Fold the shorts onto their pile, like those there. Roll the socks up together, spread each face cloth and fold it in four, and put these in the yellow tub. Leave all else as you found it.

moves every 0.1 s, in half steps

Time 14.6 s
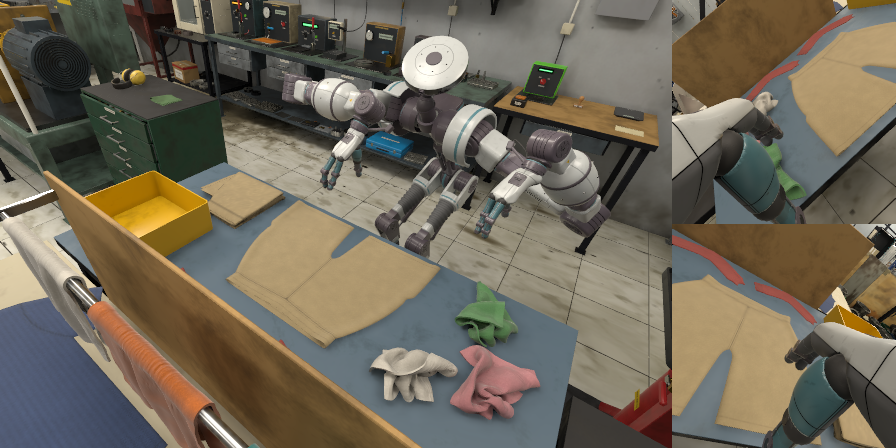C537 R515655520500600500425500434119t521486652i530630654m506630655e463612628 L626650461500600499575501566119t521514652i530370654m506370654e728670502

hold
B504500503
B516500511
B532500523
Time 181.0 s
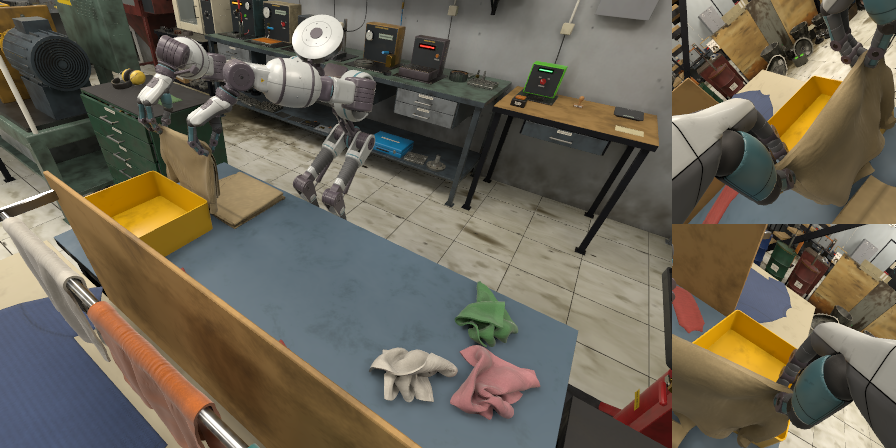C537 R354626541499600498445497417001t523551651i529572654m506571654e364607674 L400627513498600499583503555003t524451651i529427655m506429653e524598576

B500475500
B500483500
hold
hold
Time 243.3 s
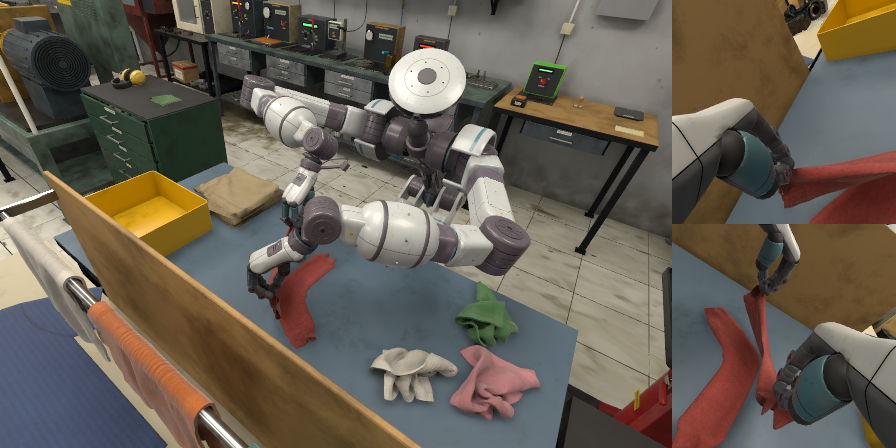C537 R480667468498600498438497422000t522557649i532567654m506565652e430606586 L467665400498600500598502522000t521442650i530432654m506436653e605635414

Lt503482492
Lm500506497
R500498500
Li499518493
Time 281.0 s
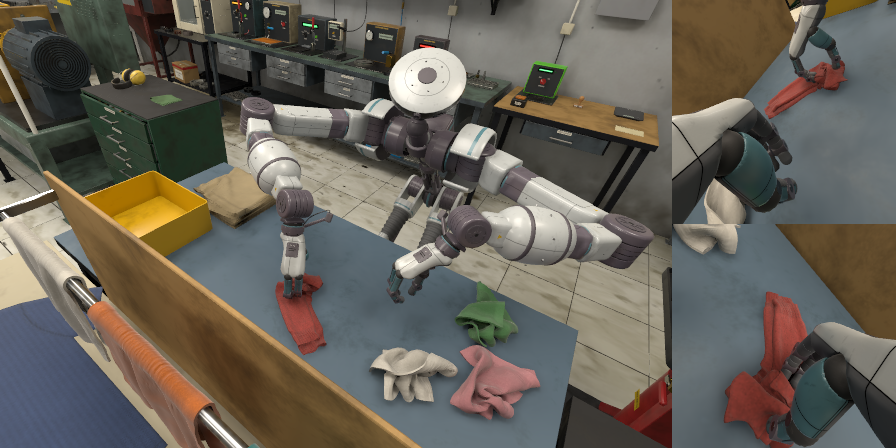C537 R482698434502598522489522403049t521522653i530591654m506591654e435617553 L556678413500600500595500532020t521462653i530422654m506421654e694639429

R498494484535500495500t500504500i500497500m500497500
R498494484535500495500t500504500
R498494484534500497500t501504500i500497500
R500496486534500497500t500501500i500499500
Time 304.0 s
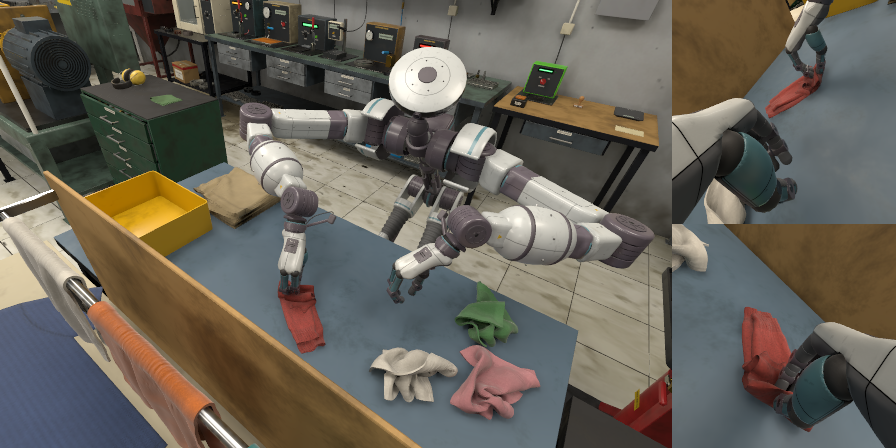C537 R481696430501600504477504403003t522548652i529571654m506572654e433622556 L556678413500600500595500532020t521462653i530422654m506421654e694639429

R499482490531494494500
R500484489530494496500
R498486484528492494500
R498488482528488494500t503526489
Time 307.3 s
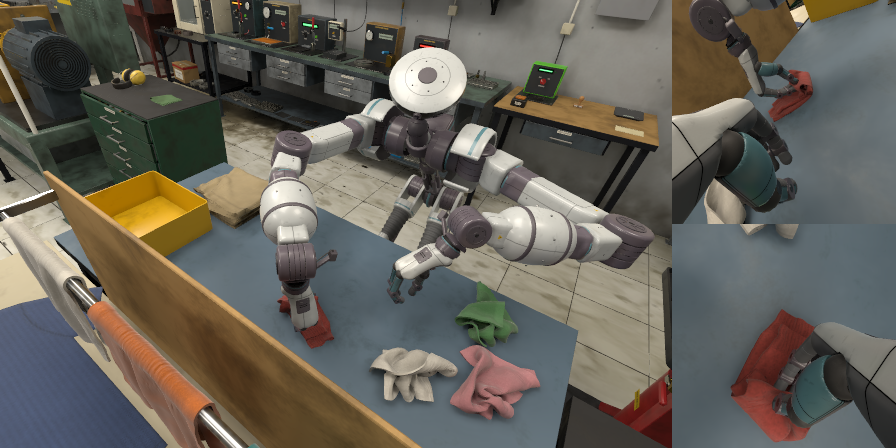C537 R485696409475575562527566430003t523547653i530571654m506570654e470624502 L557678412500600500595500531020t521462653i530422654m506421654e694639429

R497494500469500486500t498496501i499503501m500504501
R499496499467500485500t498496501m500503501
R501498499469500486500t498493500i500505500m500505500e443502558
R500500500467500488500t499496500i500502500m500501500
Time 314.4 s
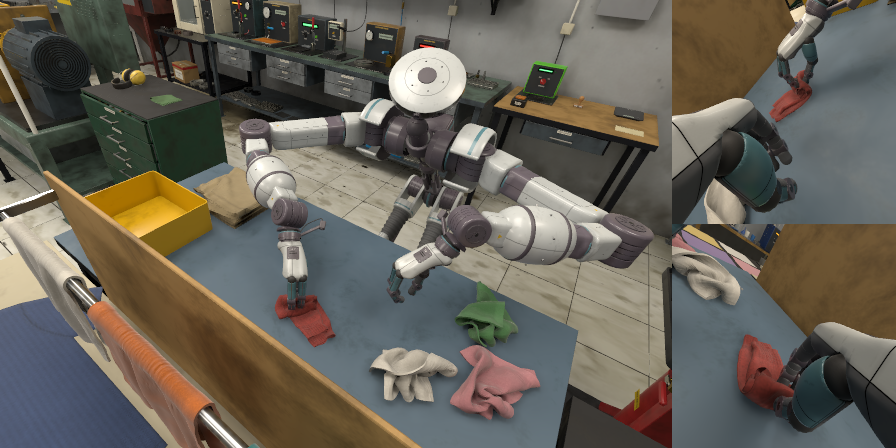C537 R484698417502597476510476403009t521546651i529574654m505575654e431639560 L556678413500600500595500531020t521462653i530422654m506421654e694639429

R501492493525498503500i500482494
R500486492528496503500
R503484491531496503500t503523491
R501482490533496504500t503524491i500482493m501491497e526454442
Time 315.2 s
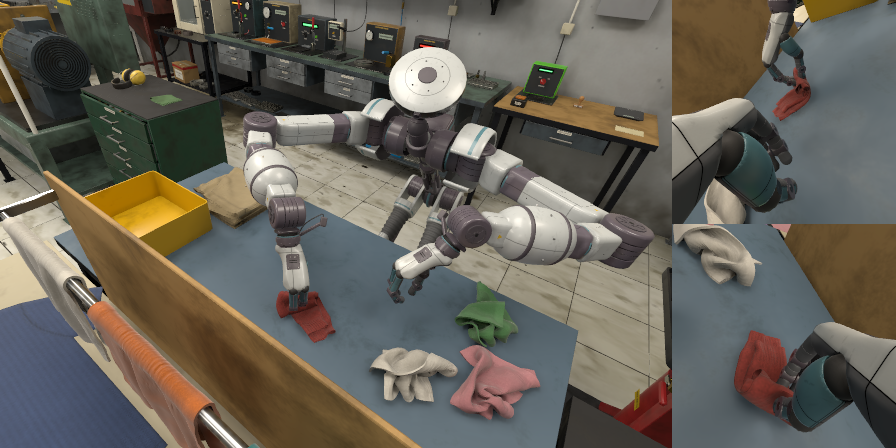C537 R484693416498599516516517403008t521545652i529573654m506573654e440624539 L556678413500600500595500532020t521462653i530422654m506421654e694639429

R507486479530490507500t503526490
R510488476530488507500
R511490474530488507500m500492497
R513494473530486507500
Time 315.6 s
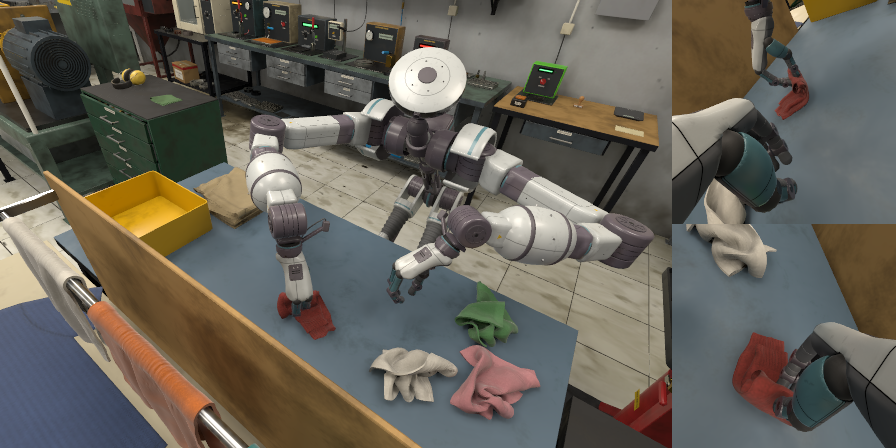C537 R486690412492593536521537409007t521545652i529572654m506573654e449621525 L556678413500600500595500532020t521462653i530422654m506421654e694639429

R513496473528486508500i500482493
R513502473527484510500
R513504473526484511500e572494430
R513508473524484513500e577496427
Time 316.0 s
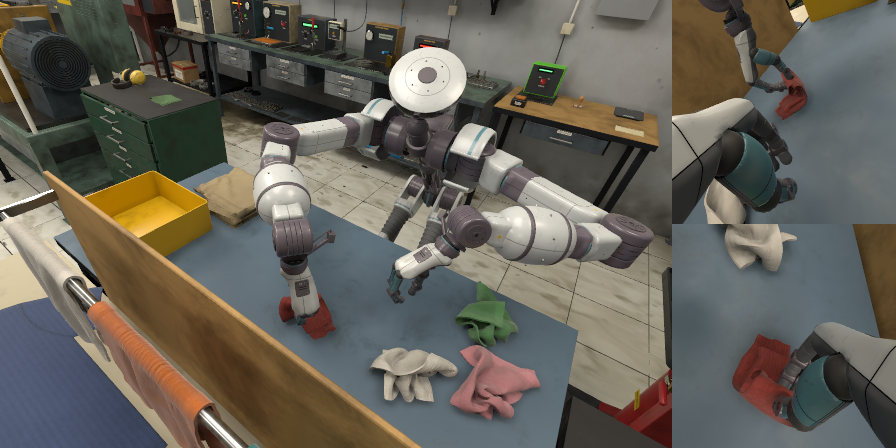C537 R487690408484585550527552419007t521545652i528572654m505572654e462621510 L556678413500600500595500531020t521462653i530422654m506421654e694639429

R513510473524482513500
R514512474521484510500
R511514477518486510500
R507510484513488507500t503526490
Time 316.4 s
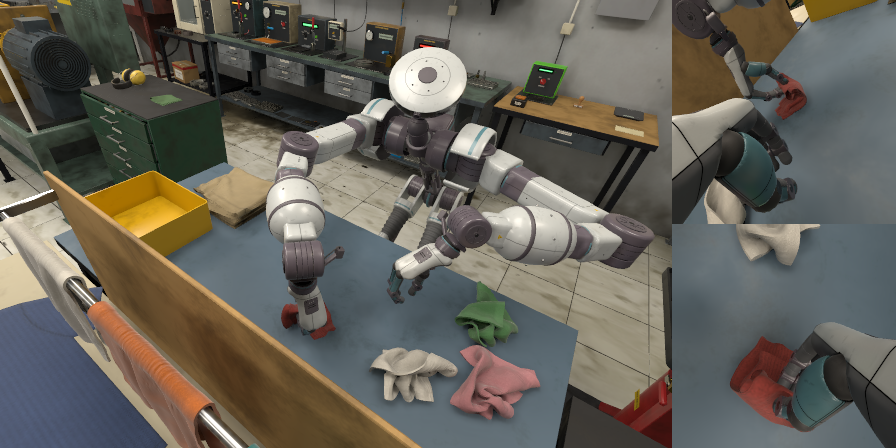C537 R489691403473575560532566432007t522545652i528572654m505572654e477623497 L556678413500600500595500532020t521462653i530422654m506421654e694639429

R507506490509492506500i501482493
R501502496m501492497
R501502499501498501500t503527490
hold
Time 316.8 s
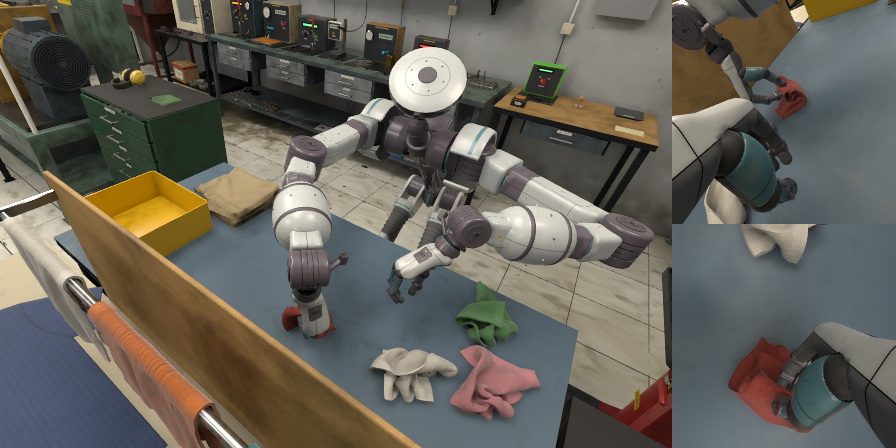C537 R490692402468571563532570437007t523545652i530572654m506571654e482624493 L556678413500600500595500531020t521462653i530422654m506421654e694639429

Rt502527489i499481493
hold
Rm500492496
R504504499500498500500t502528489
R508508497500496500500
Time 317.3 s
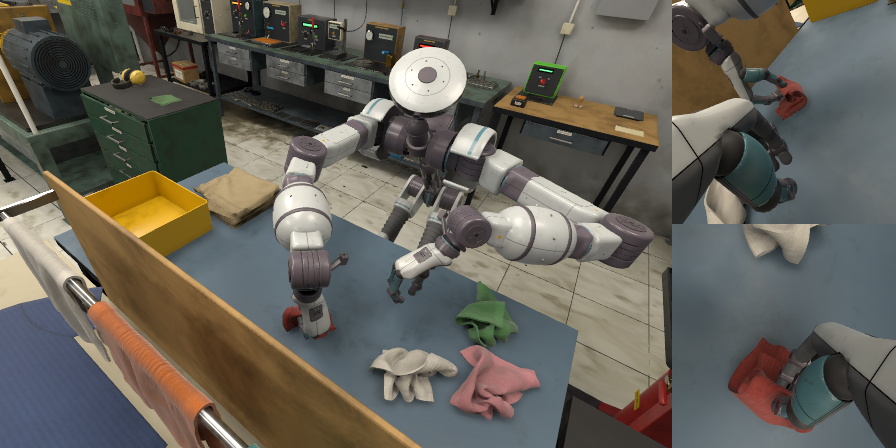C537 R490692402467571562533570437006t523545653i531572654m506571654e482624493 L556678413500600500595500531020t521462653i530422654m506421654e694639430

R514512497500494500500m501492497
R514512497499492499500
R516512498499492499500
R511508500i498480492m500491496
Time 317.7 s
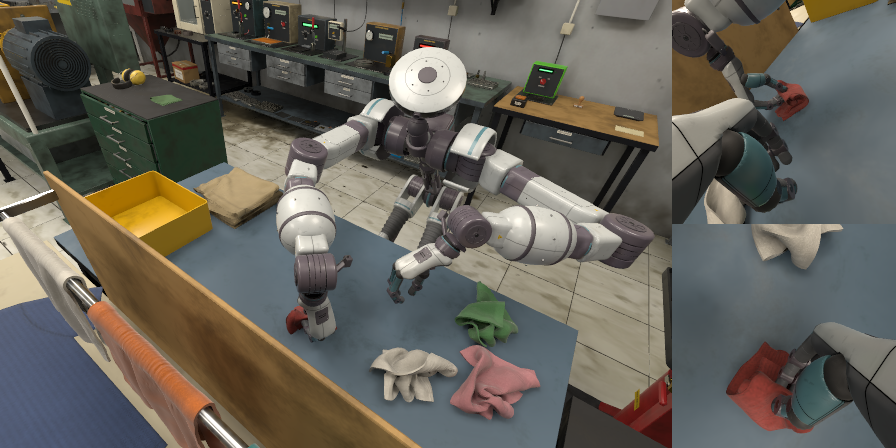C537 R493695401464572560537570438006t523545653i531572654m506571654e482625493 L556678413500600500595500531020t521462653i530422654m506421654e694639430

R508506500500496500500
R504504499493498496500t501526490i499482493m500492497
R503500497484498490500t500516495i500489497m500496499
R499496499477500486500t499502499i500498499m500501500e441492543
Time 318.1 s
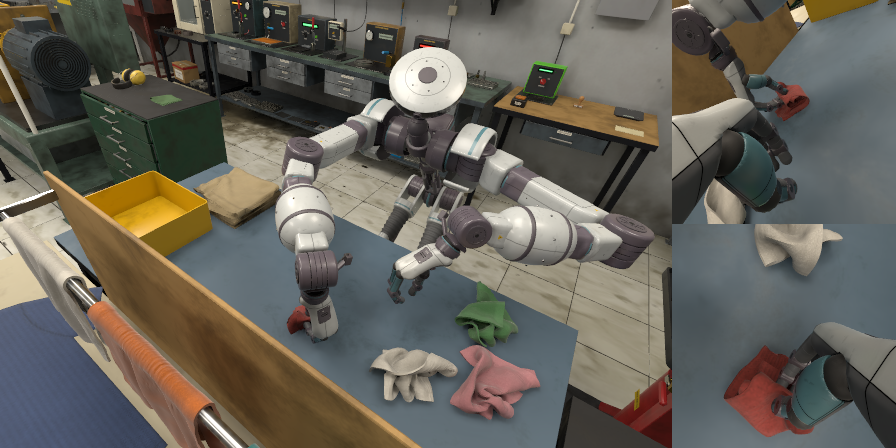C537 R494696400466577554540564435007t523544653i530572655m505571654e479626495 L556678412500600500595500531020t521462653i530422654m506421654e694639430

R500494500474500483500t498498500i500501500m500503500
R500496500473500482500t498497500i500502499m501504500
R500498497473500482500t499497500i500503500m501504500
R499500499473502482500t499498500i500503500
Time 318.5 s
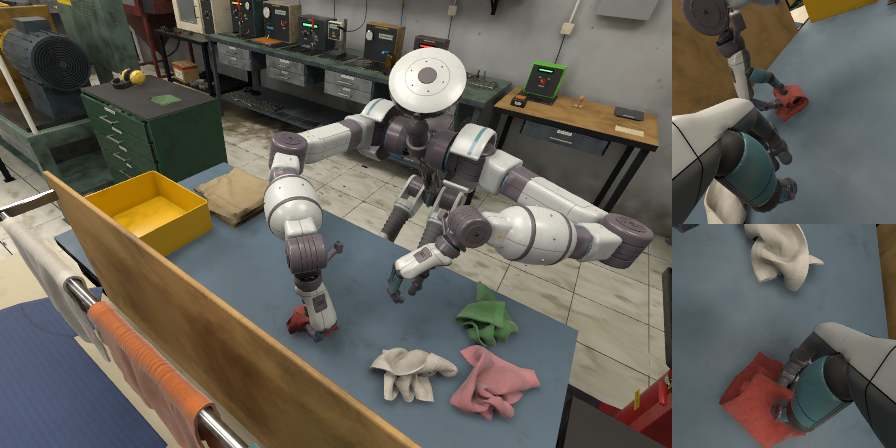C537 R495695399474587541546549426015t521540653i530575655m506575654e467626504 L556678413500600500595500531020t521462653i530422654m506421654e694639429

R500500500473502482500t499496500i500504500m500503500e444514549
R499498499474500483500
R500498497474500483500t500495499i500503500m500504500
R500502497474500483500m500502500
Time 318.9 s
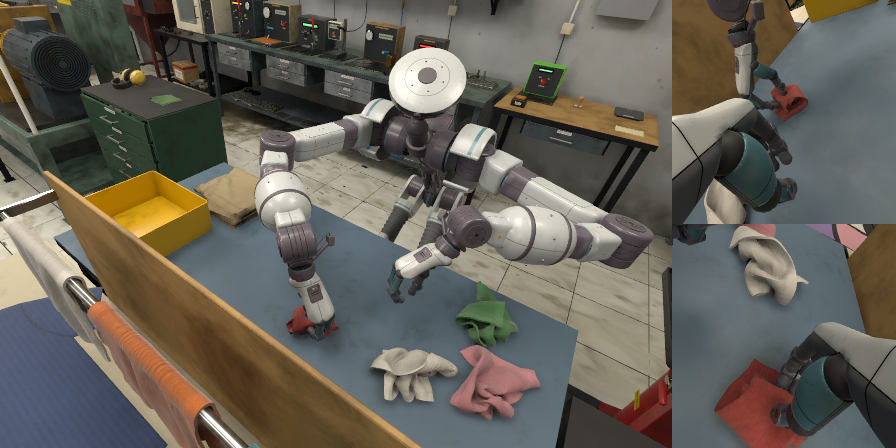C537 R496695398486596523550527418024t521535653i530580655m506580654e457629513 L556678413500600500595500531020t521462653i530422654m506421654e694639429

R499506501474500483500t501495499i500503500m500504500
R499504501474500483500i500503500
R497504503474500483500t500496500i500504500m500504500e459530553
R497502500479500487500
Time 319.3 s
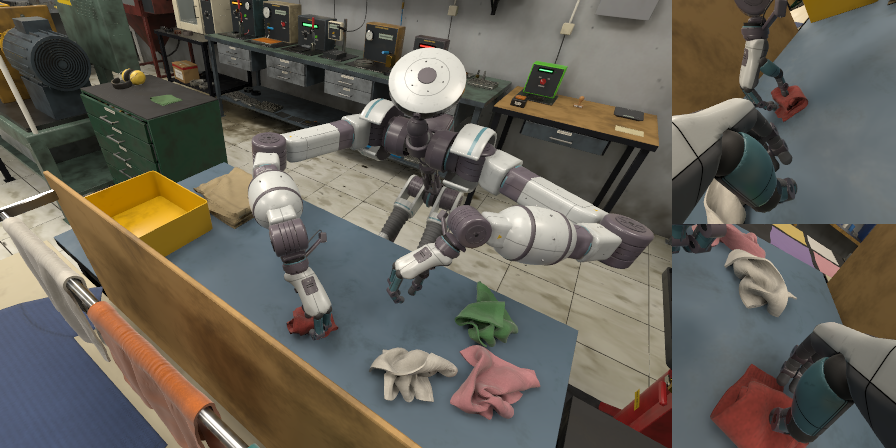C537 R496696398495600508552509415032t521530652i530583655m506583654e449635523 L556678413500600500595500531020t521462653i530422654m506421654e694639429

R497504500489500492500t500498501i500501500
Rt500499501
Rt500501501
hold
Rt500502500
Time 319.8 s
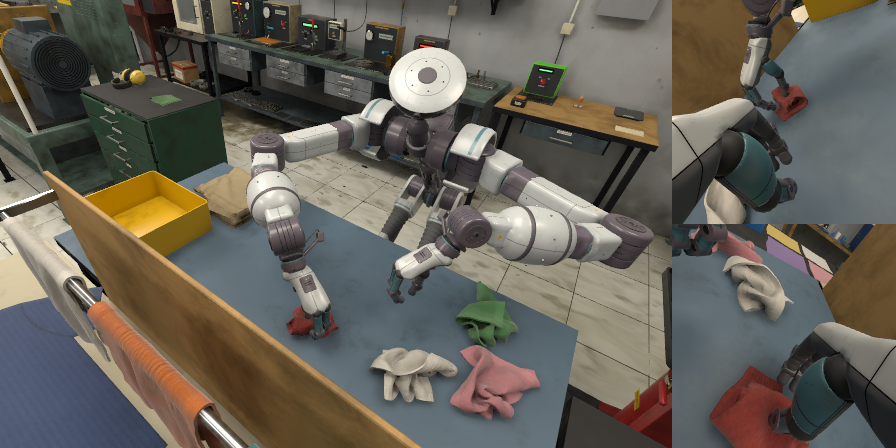C537 R496696397499600503553503415035t521529653i530584655m506585654e447637525 L556678413500600500595500532020t521462653i530422654m506421654e694639429

hold
R500504500t500502500
R500494500t500502500
R499482501499502499500t500502500
R497468506496502499500t501502500
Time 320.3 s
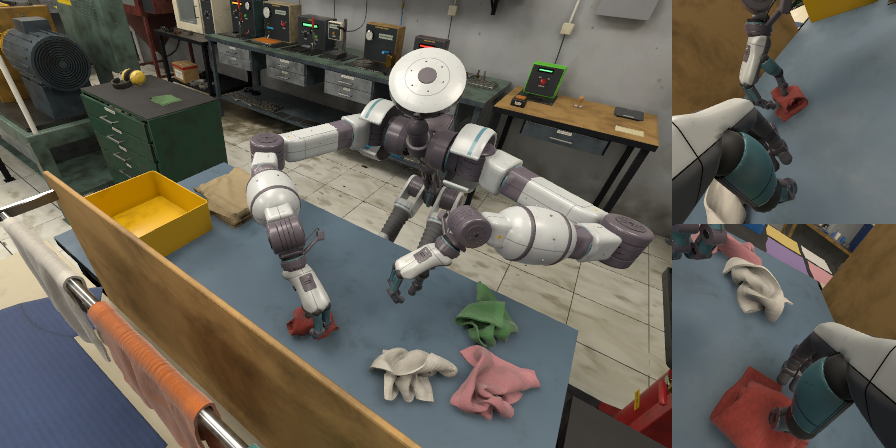C537 R496694398499600502552503415033t521531653i530584655m506585654e447636526 L556678413500600500595500531020t521462653i530422654m506421654e694639429

R494462511494504497500i500501500m500501500
R492466523490506496500t500499500i500502500m500502500
R485480535487512493500t500499500i500501500m500501500e462494561
R479492553480516489500t500496500i500503500m500503500e450504588
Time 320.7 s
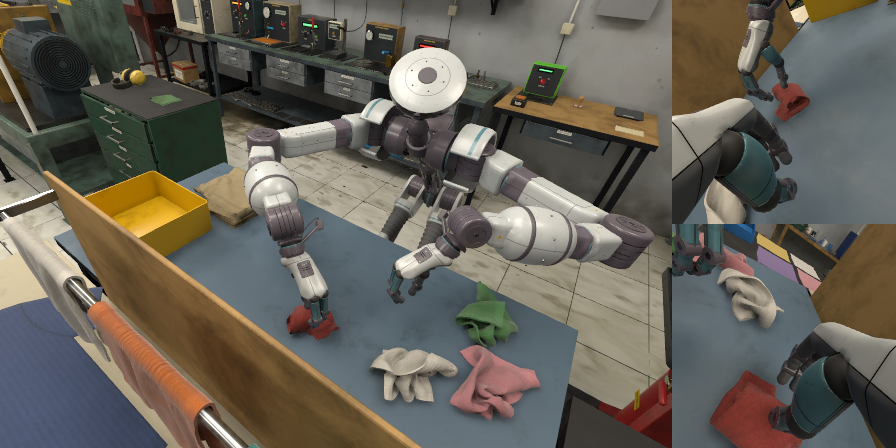C537 R495688401501600496548496412034t522531653i530586655m506586655e442634533 L557678412500600500595500531020t521462653i530422654m506421654e694639429

R474496564474518486500t500499500i500501500m499500500e444514608
R478500557477516489500t500496500i500503500m500503500
R486502537486510492500t500496500i500504500m500504500
R496508516491504494500t500496500
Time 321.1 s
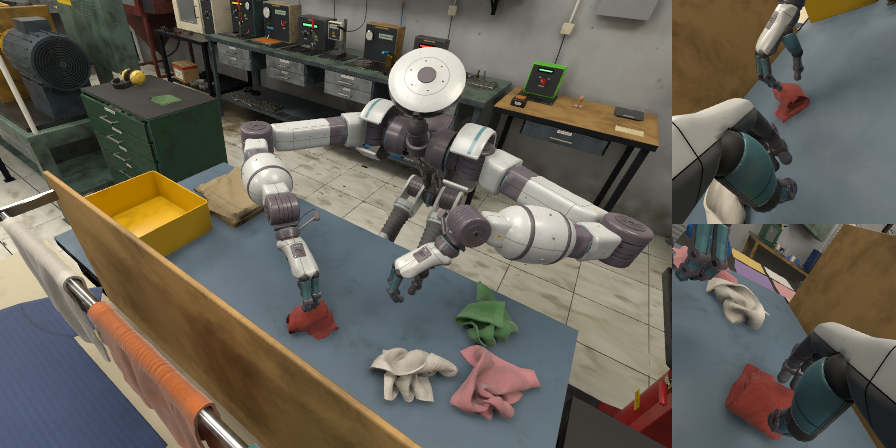C537 R491687411507598481538480410040t521528653i530588655m506588655e434637551 L556677413500600500595500531020t521462653i530422654m506421654e694639430

R499518504496502496500
R499530504499502499500
R499536504
R499538501
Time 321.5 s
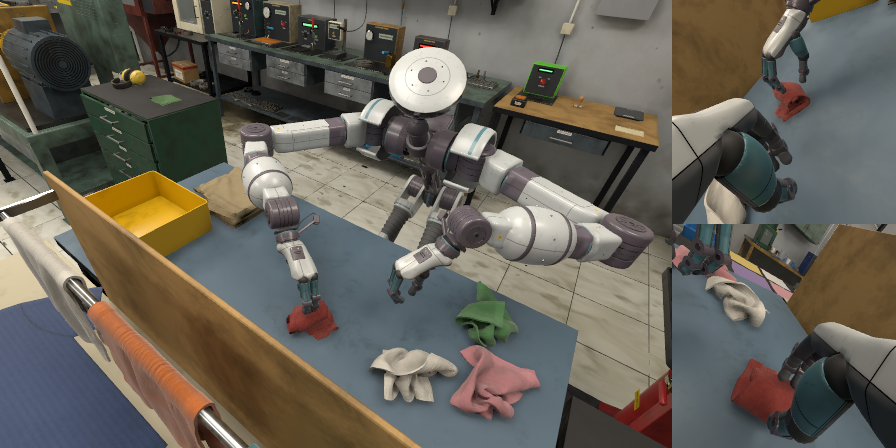C537 R491692412508597479536477410045t521525653i530591655m506591655e433640553 L556678413500600500595500531020t521462653i530422654m506421654e694639429

R500536500e500514500
R500530500e500510500
R500522500e499506504
R500514500
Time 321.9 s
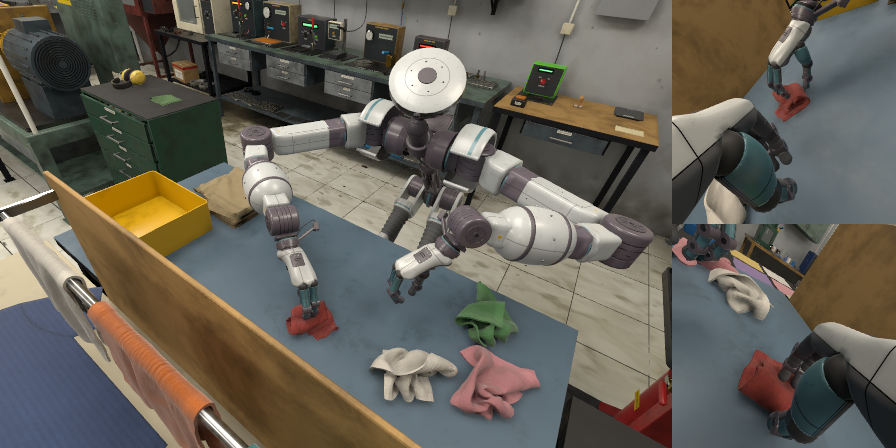C537 R491697412509597478536477410046t521525653i530591655m506591654e433643553 L556678413500600500595500531020t521462653i530422654m506421654e694639429

R500508500500500500500
hold
hold
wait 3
R499506499499502499500t500502500i500499500m500499500
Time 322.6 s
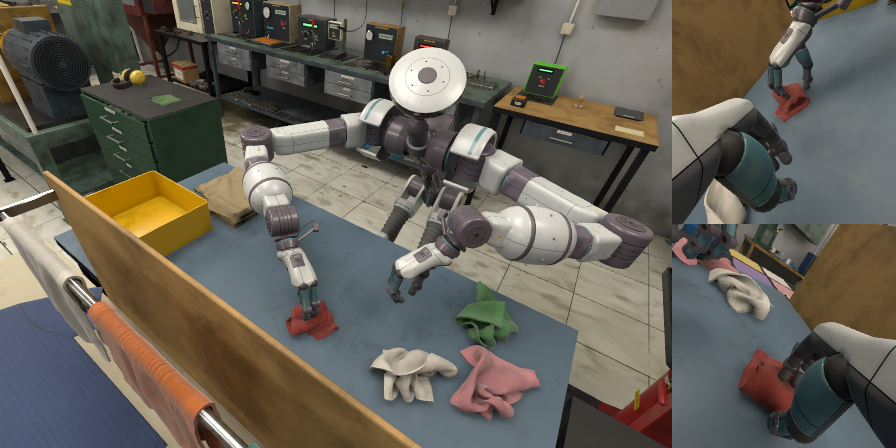C537 R491698412509597478536476410046t521525653i530591655m506591654e433643554 L556678413500600500595500531020t521462653i530422654m506421654e694639429

R500506497t500504500i500496500m500496500
R501506496496500499500t500505500i500498500m500499500
R501504496496500499500t501512498i500493499m500497500
R501506496494500497500t502523494i500486497m500493498
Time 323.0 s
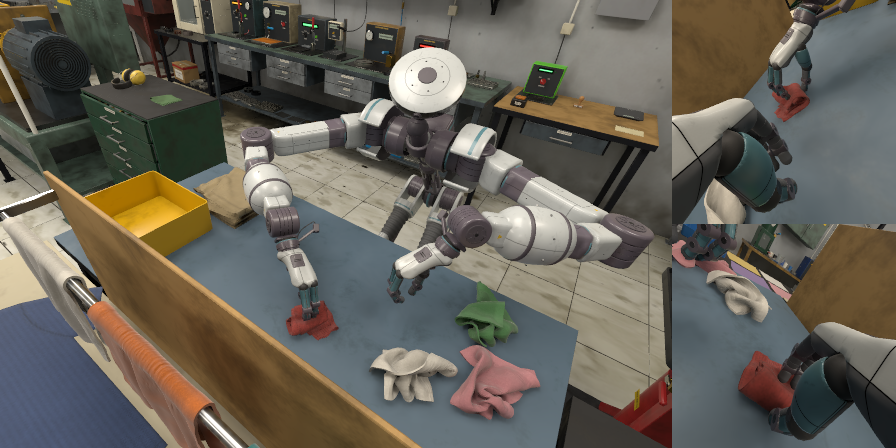C537 R491698412510596475536473411039t522530653i530589655m506589654e433644554 L556678413500600500595500531020t521462653i530422654m506421654e694639429

R500504494494500497500t502528491i499482495m500490497
R500506494496500499500t502521493i499484496m500491498
R499504496496500499500m500494499
R501504496t501512496i500488497m500494499
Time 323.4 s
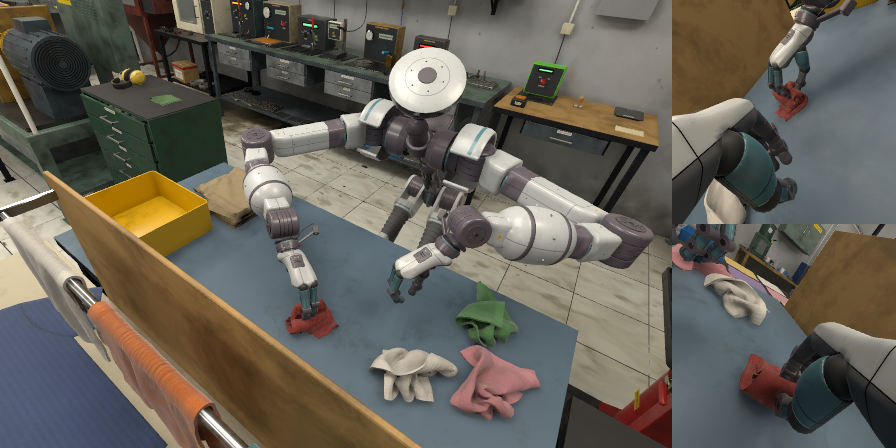C537 R491698410511595471535469412010t523549649i529578653m506581652e433646555 L556678413500600500595500531020t521462653i530422654m506421654e694639429

R500504497499500499500t501513496i500487497m500494499
R500504494t502514495i500487496m500494499
R500504494i500486496m501493499
Rt501512496i500488496m501494499
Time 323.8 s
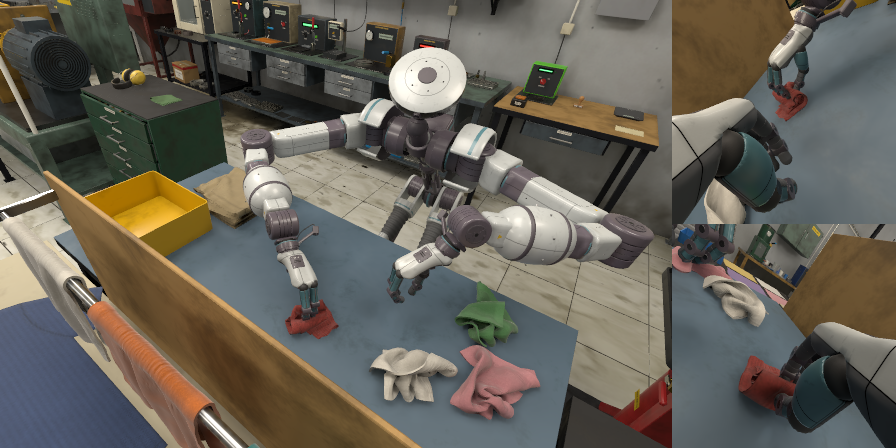C537 R492698410512595470535468412008t523549649i529577653m506579653e433646555 L556678413500600500595500531020t521462653i530422654m506421654e694639429

Rt501510497i500489497m500495499
Rt501513496i500488496m500495498
Rt502517494i500485495m500493498
Rt502518493
Rt502518493i499484495
Rt501519493m501493497
Rm501492497
Ri499483494
R500502497506500503500
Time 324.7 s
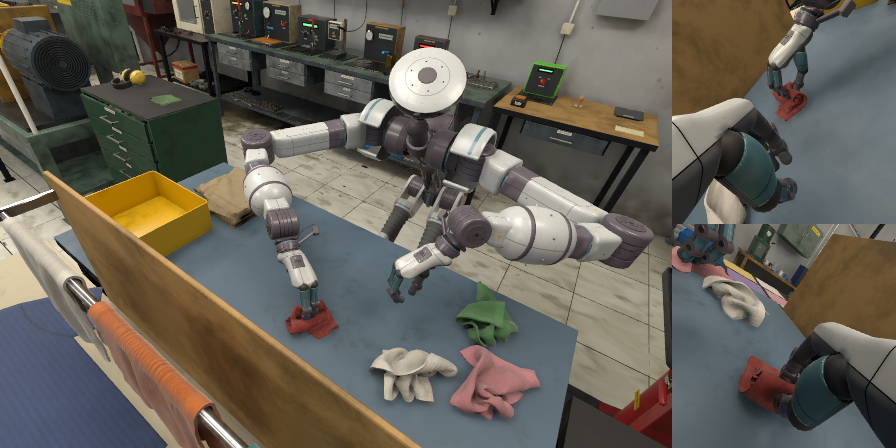C537 R492698410512595470535468412007t523549650i529576654m506577653e433646554 L556678413500600500595500531020t521462653i530422654m506421654e694639429

R501500496513500504500t502520492i500483494
R503494494521500507500
R504492493526500508500m500492497
R504488490528498511500e521450447
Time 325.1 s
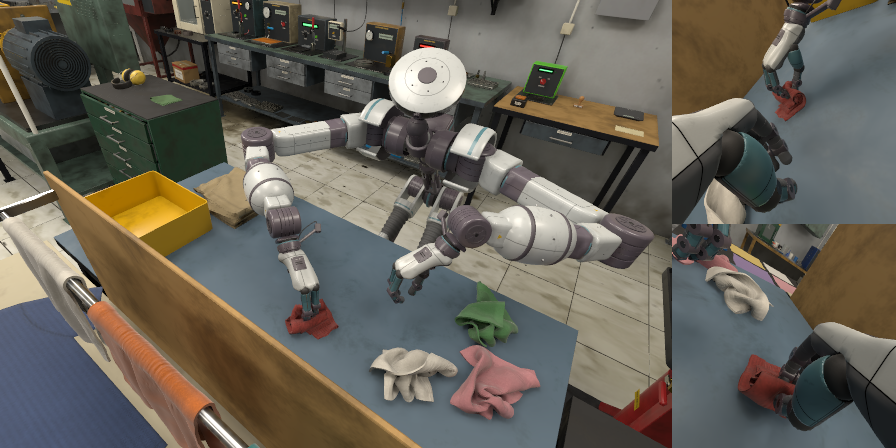C537 R492697409507598483536482409007t523549651i530576654m506576653e435642549 L556678413500600500595500532020t521462653i530422654m506421654e694639429

R506486491531498514500i499483494
R504484490534498514500m500492497
R506486489534500514500
R507488487531498514500i500483494
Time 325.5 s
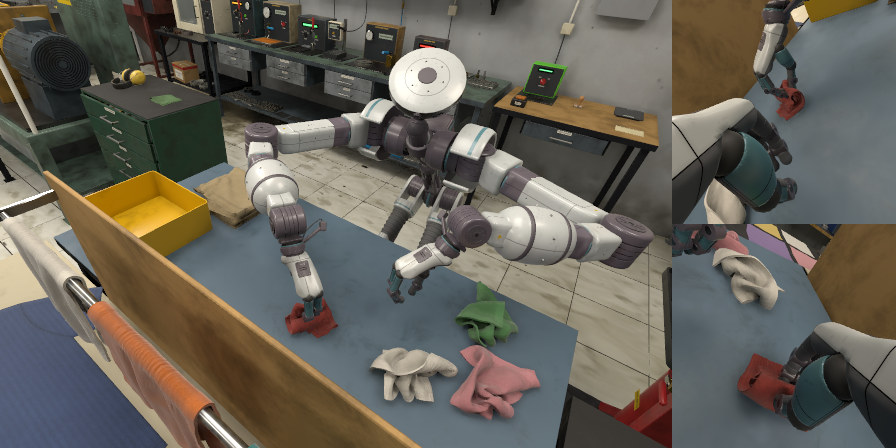C537 R492694408498600506538506408006t523548651i529575654m506575653e440632537 L556678413500600500595500532020t521462653i530422654m506421654e694639429

R508488486531498514500t502521492
R511488483531496514500
R514488477531494514500
R517490474533494515500t502522491i499483494m501493498e570466417
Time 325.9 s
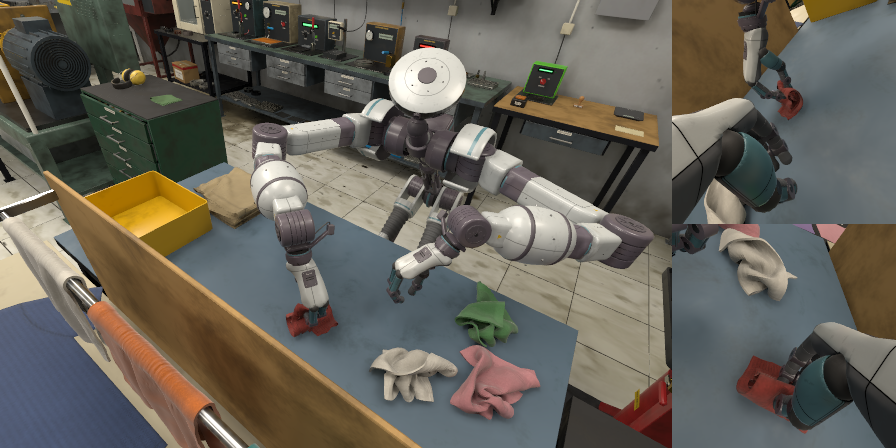C537 R494692406490596524539526412006t523548651i530574654m506575653e450626522 L556678413500600500595500531020t521462653i530422654m506421654e694639429

R517494472531494517500
R517496472530492515500t502523491m500492497
R518502473530490515500
R520506472528490517500i500483494
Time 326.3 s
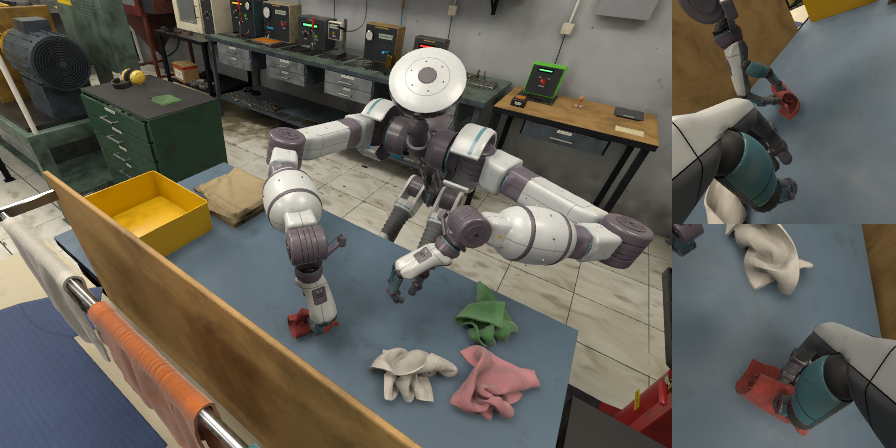C537 R497691401477586545540551424006t522548652i529574654m505574653e465623506 L556678413500600500595500531020t521462653i530422654m506421654e694639429

R521510470527490518500
R518512473526490517500t502524490
R515512476523492514500
R511512480516494510500e573522454
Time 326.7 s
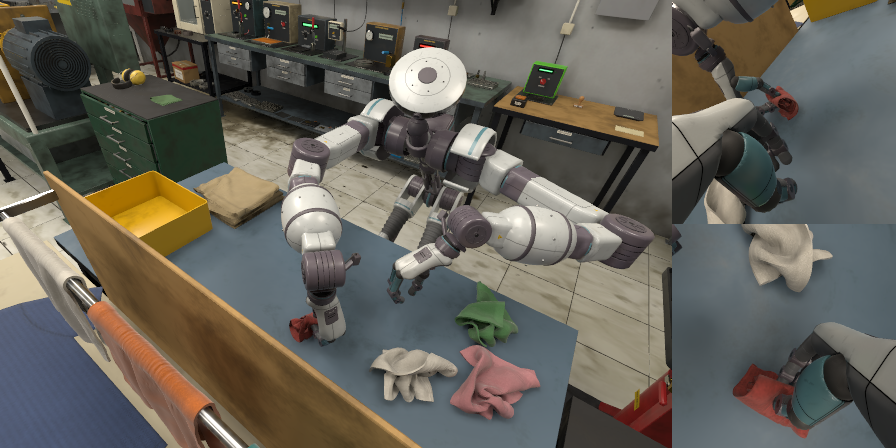C537 R500692396467575558538566436006t523547652i530573654m505573653e484625492 L556678413500600500595500532020t521462653i530422654m506421654e694639429

R507510487510494507500e549524470
R503506494506496506500
R501502499
hold
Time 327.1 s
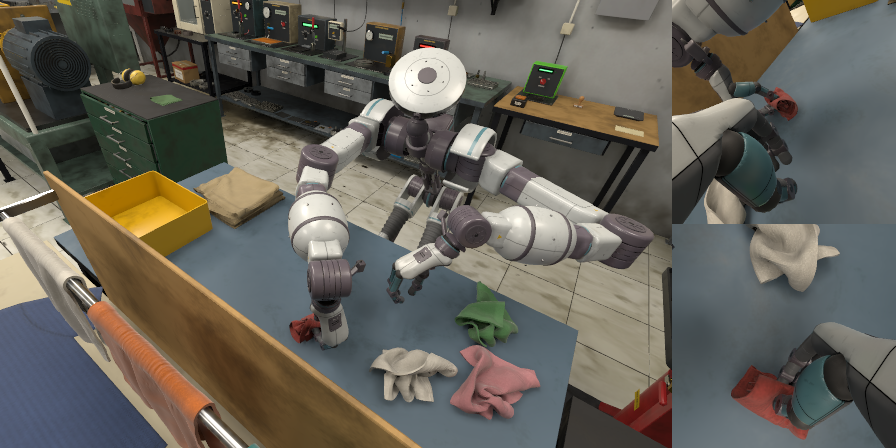C537 R500693395464572559538570439006t523547652i530573654m505573653e491628488 L556678413500600500595500531020t521462653i530422654m506421654e694639429

hold
hold
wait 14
R503502497
R504504493499500499500e506510497
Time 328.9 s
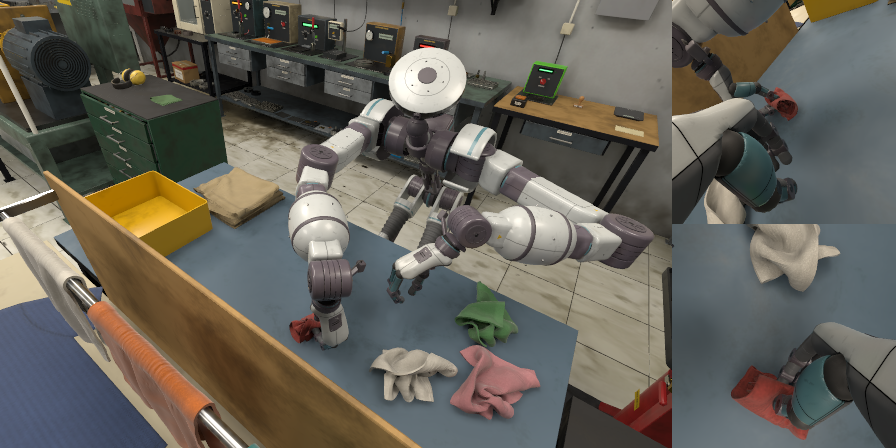C537 R500693395464572559538570439006t523547652i530573654m505573653e491628488 L556678413500600500595500531020t521462653i530422654m506421654e694639429

R508506489i499483494e510520496
R510508487496500499500e507520493
R511508486m501493497
R508504486t502525490
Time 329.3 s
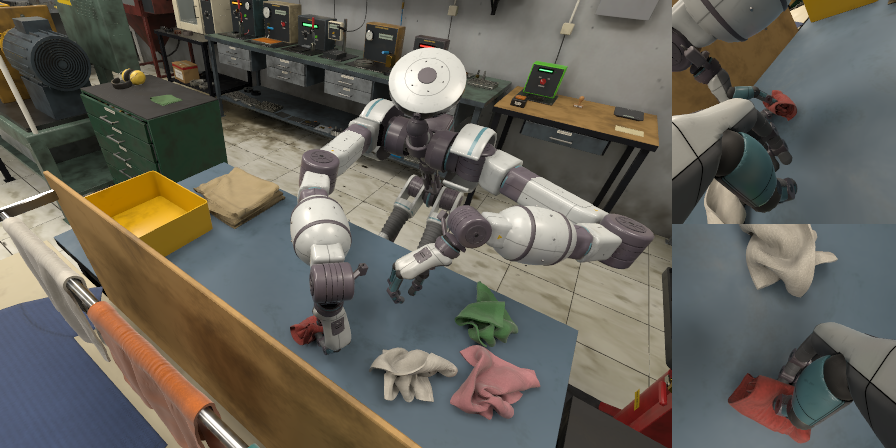C537 R502695392464574558538568437006t523547652i530573654m505573653e493631486 L556678412500600500595500531020t521462653i530422654m506421654e694639429

R508506491499500499500
R507504493497500497500t502523491i499484494m501493498
R501500496489500494500t501520493i499486495m500494498
R500498497480500489500t501518493i499487495
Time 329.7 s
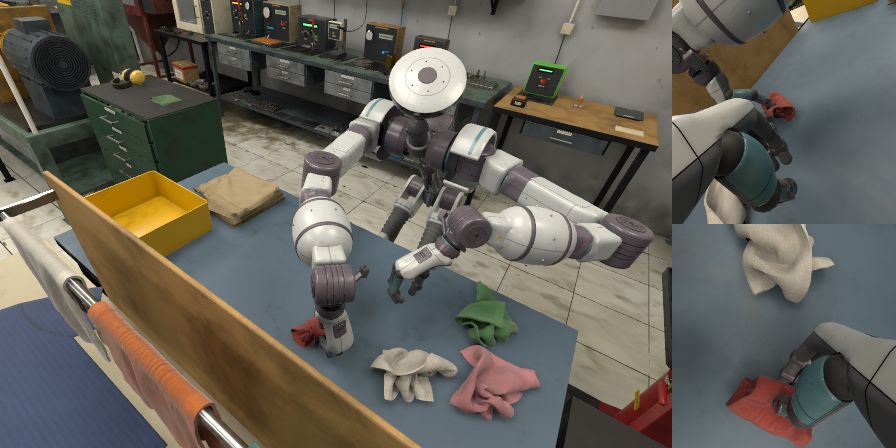C537 R504696391466576555540565435006t522547652i530573654m506573653e493632486 L556678412500600500595500531020t521462653i530422654m506421654e694639429

R497496500476500485500t501513496i500490497m500496499
R500496500474500483500t500502499i500496499m501499500
R501496499474500483500t499494501i501501500m500502501
R501496499476500485500
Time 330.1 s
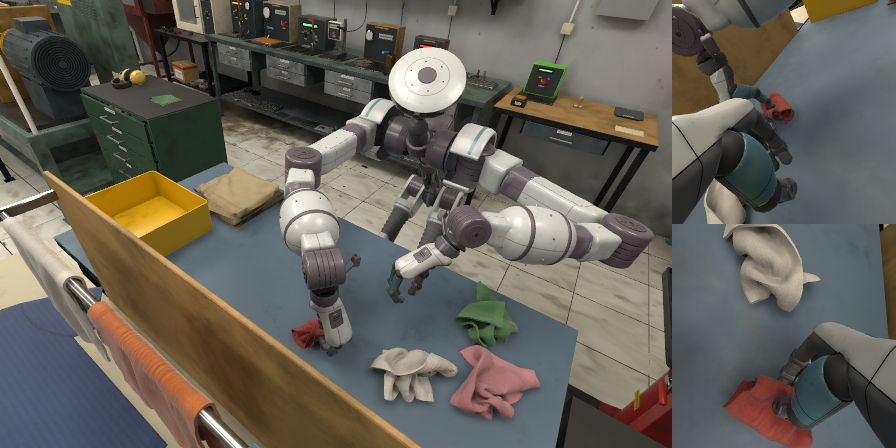C537 R504695390474587541545549426010t522544653i530574655m506574654e479633495 L556678413500600500595500531020t521462653i530422654m506421654e694639430

R500496497479500485500t499492501i500504500m500504501
R500498497480500486500t499496500i500502500m500501500
R500500497480500486500t500494500i500504500m500504500
R501500499482500487500t500497500i500501500m500501500e461512531
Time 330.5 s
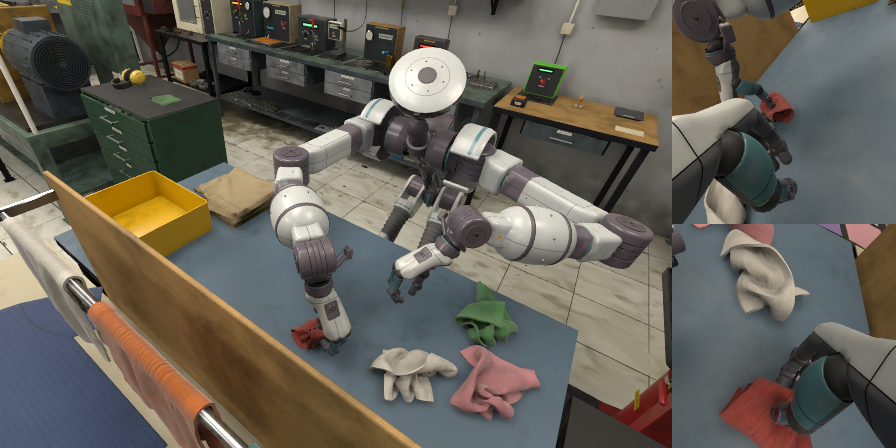C537 R505695389482594528550533420021t521537653i530578655m506578655e469636502 L556678413500600500595500531020t521462653i530422654m506421654e694639430

R499500499482500487500t500495500i500503500m500504500
R501500499482500487500t500497500i500501500m500502500
R500502500477500486500t500494499i500505500m500505499
R499502501477500486500t500495499
